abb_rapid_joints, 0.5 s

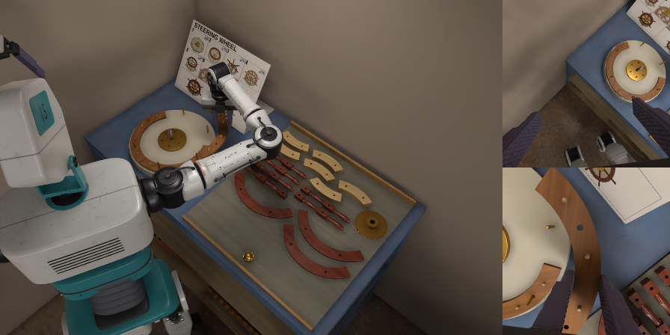R joints 90 86 -83 97 -89 98 37, 386 -509 128, -2 0 -100, -44 -90 0, 36. L joints 142 19 -84 67 -55 105 -131, 417 51 529, 27 -25 -93, -23 -95 19, 128. Torso joints 363. Base. Camera -639 -185 1311, 55 -24 -80, -39 -92 0
T_ROB_R: MoveAbsJ [90.1,85.5,-83.1,96.7,-88.7,97.8,37.2], vmax, fine, tool0;
T_ROB_R: g_MoveTo 35.6;
T_ROB_L: MoveAbsJ [141.8,18.9,-84.4,66.7,-55.1,105.4,-130.6], vmax, fine, tool0;
T_ROB_L: g_MoveTo 128.0;
Set_torso [362.8];
Set_base [0.0,0.0,0.0];

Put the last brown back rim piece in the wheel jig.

T_ROB_R: MoveAbsJ [90.5,61.1,-85.4,71.7,-91.6,95.0,-4.8], vmax, fine, tool0;
T_ROB_R: g_MoveTo 0.0;
T_ROB_L: MoveAbsJ [141.8,18.8,-84.4,66.5,-55.0,105.5,-130.7], vmax, fine, tool0;
